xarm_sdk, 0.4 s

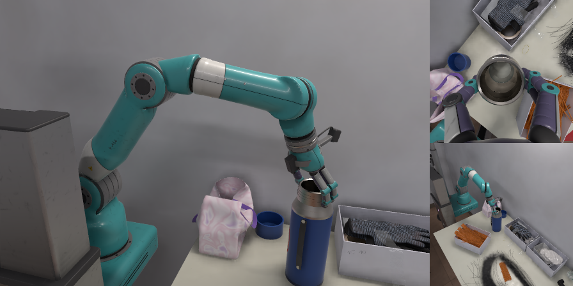R 129 -488 222, 27 -27 -93, -71 -71 0, 59, tips 0 -38 122, 10 35 123, -10 35 123. Camera -531 -458 566, 90 26 -35, 27 -96 0
arm.set_servo_cartesian([129.3, -488.4, 221.7, 180.0, -22.1, -45.0])
arm.set_gripper_position(473)
arm.move_thumb(0.0, -38.3, 122.3)
arm.move_index(9.7, 34.6, 123.3)
arm.move_middle(-9.7, 35.4, 123.1)

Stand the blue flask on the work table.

arm.set_servo_cartesian([125.7, -485.4, 242.6, 179.9, -22.1, -45.1])
arm.set_gripper_position(357)
arm.move_thumb(0.0, -8.2, 115.5)
arm.move_index(9.7, 11.7, 118.3)
arm.move_middle(-9.7, 12.6, 119.2)
